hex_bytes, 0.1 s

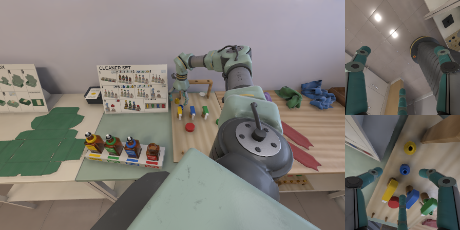R 51 560 651, 0 100 -1, 100 0 3, 86, tips 0 -56 147, 42 24 147, -41 24 147. L -484 314 -246, 0 100 0, 14 0 99, 142, tips 0 82 147, 71 -41 147, -71 -41 147. Base. Head -52 47. Camera 663, 0 74 68, 100 0 0

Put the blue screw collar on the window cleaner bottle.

80C80285C8008008008808008238007D97E98008267EA800800800800800800800000800800800800800800800800800800800800800800
